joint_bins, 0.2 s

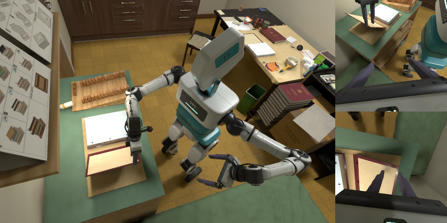R joints 77 12 -60 81 69 -99 82, 545 0 153, 18 21 -96, 33 91 26, 50. L joints 55 106 -35 123 -41 80 -44, 307 293 258, 13 -58 -80, -93 -35 10, 128. Torso joints 376. Base. Camera 737 350 1151, -44 -40 -80, -77 63 12

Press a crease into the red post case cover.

118 152 146 156 137 136 129 98 128 128 128 128 128 128 128 255 128 128 128 128
